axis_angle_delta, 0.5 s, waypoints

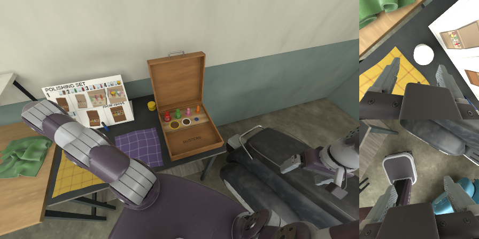R 282 -301 304, 0 0 -100, 0 -100 0, 94. L 161 769 86, 4 23 -97, 98 -18 0, 74. Base. Head 21 54. Camera 9 28 799, 55 21 -81, 36 -93 0

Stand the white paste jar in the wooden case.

right position: 0.0 0.0 0.0; rotation: 0.97 -0.25 0.03 0.1
left position: 1.2 2.2 -3.8; rotation: -0.12 -0.62 -0.77 0.2
base: 0.0 0.0 0.0
